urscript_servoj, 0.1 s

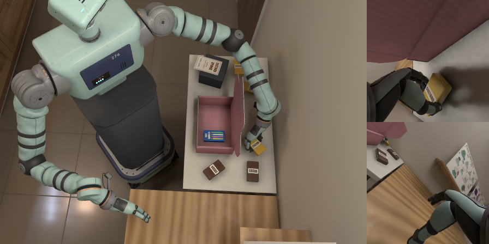R joints 17 36 -14 115 53 -68 19, 503 -202 130, 33 6 -94, 80 51 32, 81, tips 13 -10 103, 18 89 104, 3 90 105. L joints 41 59 -47 68 121 -57 -86, 550 354 31, 42 11 -90, -5 99 10, 44, tips 13 -11 104, 18 -67 105, 3 -68 105. Torso joints 306. Base. Camera 688 -136 1250, -30 23 -92, 60 80 1
servoj([0.3050, 0.6289, -0.2456, 2.0116, 0.9303, -1.1949, 0.3329]) # right
rq_move(0) # right
set_thumb([0.013, -0.010, 0.103]) # right
set_index([0.018, 0.089, 0.104]) # right
set_middle([0.003, 0.090, 0.105]) # right
servoj([0.7162, 1.0230, -0.8226, 1.1899, 2.1114, -0.9887, -1.5004]) # left
rq_move(116) # left
set_thumb([0.013, -0.011, 0.104]) # left
set_index([0.018, -0.067, 0.105]) # left
set_middle([0.003, -0.068, 0.105]) # left
set_torso([0.306])
set_base([0.000, 0.000, 0.0000])

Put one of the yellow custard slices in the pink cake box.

servoj([0.3026, 0.6280, -0.2464, 2.0091, 0.9284, -1.1906, 0.3296]) # right
servoj([0.7794, 1.0963, -0.8663, 1.2801, 2.1100, -0.9852, -1.3867]) # left
rq_move(166) # left
set_thumb([0.014, -0.023, 0.103]) # left
set_index([0.018, -0.059, 0.104]) # left
set_middle([0.003, -0.063, 0.104]) # left
set_torso([0.308])
set_base([0.000, 0.000, -0.0001])
